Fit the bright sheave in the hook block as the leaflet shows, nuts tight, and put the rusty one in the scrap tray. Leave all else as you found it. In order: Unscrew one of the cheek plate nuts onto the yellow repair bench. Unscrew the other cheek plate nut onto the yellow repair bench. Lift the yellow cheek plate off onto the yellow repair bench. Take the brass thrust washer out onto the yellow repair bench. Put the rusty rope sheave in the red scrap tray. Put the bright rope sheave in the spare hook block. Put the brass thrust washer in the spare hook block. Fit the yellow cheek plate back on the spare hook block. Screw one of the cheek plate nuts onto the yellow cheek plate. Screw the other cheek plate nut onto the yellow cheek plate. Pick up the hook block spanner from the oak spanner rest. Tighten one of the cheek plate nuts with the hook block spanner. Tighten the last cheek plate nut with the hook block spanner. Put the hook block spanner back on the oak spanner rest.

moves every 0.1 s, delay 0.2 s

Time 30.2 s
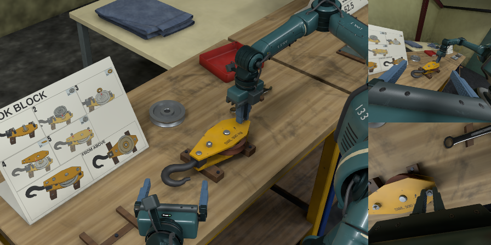C539 R545730533500600500557500582016e605664578 L495683426512507599599493488110e552716358

R501500500501443499500
R501500500501443499500
R501500500501443500500
R501500500501443500500
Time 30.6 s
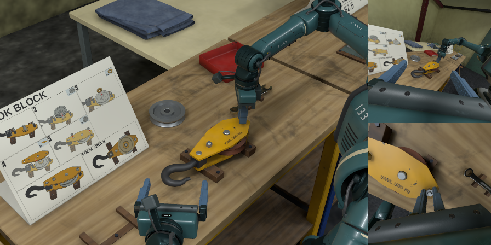C539 R545730533500600500474500597016e605664578 L495683426512507599599493488110e552716358

R501500501501443500500e499496499
R501500501502443500500
R501500501502442500500
R500500501501443500500
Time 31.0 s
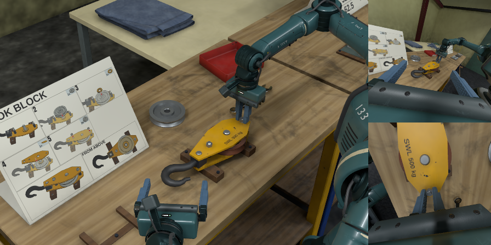C539 R545730533500600500409500542016e605663578 L495683426512507599599493488110e552716358

R500500501501443499500
R500500501501443500500
R500500501501443500500e500498500
R500500501502443500500
